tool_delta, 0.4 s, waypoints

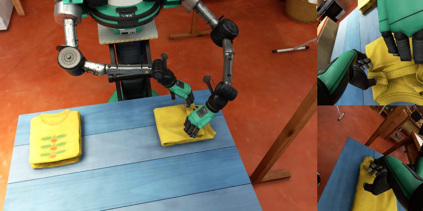R 103 912 741, -3 100 2, 100 3 -7, 33, tips 14 23 124, 21 71 125, 4 71 125, -13 72 122, -28 73 110. L 158 927 607, 5 100 3, 91 -5 42, 34, tips 14 -22 124, 21 -71 125, 4 -71 125, -13 -72 122, -28 -74 109. Base. Camera 988, 1 79 61, 100 -1 0

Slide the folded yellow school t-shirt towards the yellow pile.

R489475502497500499501t500500500i500500500m500500500r500500500l500500500 L504506519483500504501t500499500i500500500m500500500r500500500l500500500
